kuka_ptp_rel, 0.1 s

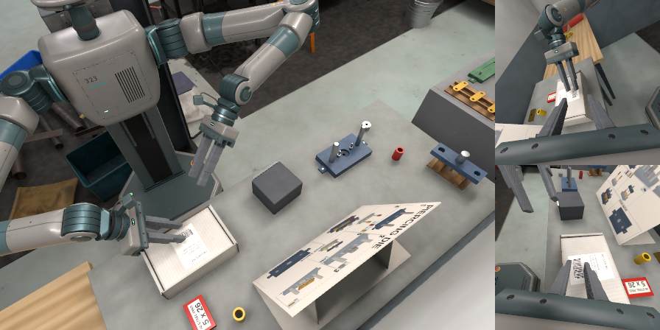R joints 80 39 -76 106 -86 61 -15, 627 -34 101, 13 63 -76, 98 -20 0, 31. L joints 112 55 -108 130 -92 30 -16, 551 81 189, 34 -72 -61, -91 -9 -40, 50. Torso joints 644. Base. Camera 1036 -4 905, -51 25 -82, 51 86 -5

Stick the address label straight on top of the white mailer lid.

R: PTP_REL {A1 0.81, A2 1.71, A3 1.19, A4 -0.03, A5 2.13, A6 1.48, A7 -1.42}
R: GRIP(53.4)
L: PTP_REL {A1 -0.02, A2 -0.05, A3 0.01, A4 -0.06, A5 0.02, A6 -0.01, A7 -0.01}
